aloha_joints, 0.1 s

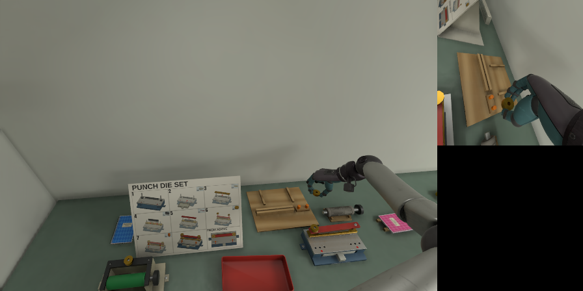R joints 71 75 63 62 -26 61 -77, 563 -328 150, 1 0 -100, 70 72 0, 21, tips 15 27 124, 23 64 125, 6 64 125, -10 43 56, -22 42 51. Torso joints 767. Base. Camera 28 142 846, 79 -8 -61, -10 -100 0
[1.244, 1.317, 1.107, 1.075, -0.460, 1.065, -1.348, 0.22, 0.015, 0.027, 0.124, 0.023, 0.064, 0.125, 0.006, 0.064, 0.125, -0.010, 0.043, 0.056, -0.022, 0.042, 0.051, 0.767, 0.000, 0.000, 0.000]

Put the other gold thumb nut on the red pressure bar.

[1.236, 1.391, 1.132, 0.837, -0.492, 1.463, -1.748, 0.07, 0.016, 0.047, 0.118, 0.022, 0.054, 0.122, 0.006, 0.055, 0.121, -0.010, 0.043, 0.056, -0.021, 0.041, 0.051, 0.767, 0.000, 0.000, 0.000]
